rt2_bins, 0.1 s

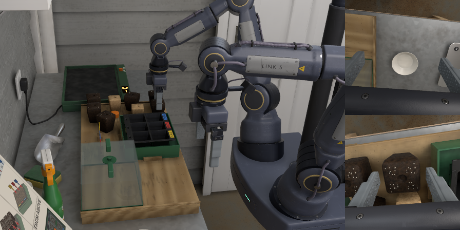R 382 -390 104, 1 0 -100, 7 100 0, 68. L 375 215 289, 0 0 -100, 0 100 0, 110. Camera 640 1012 822, -19 -86 -48, -98 20 4

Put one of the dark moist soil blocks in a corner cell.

0 128 128 128 128 128 128 151 128 128 128 128 128 128 0
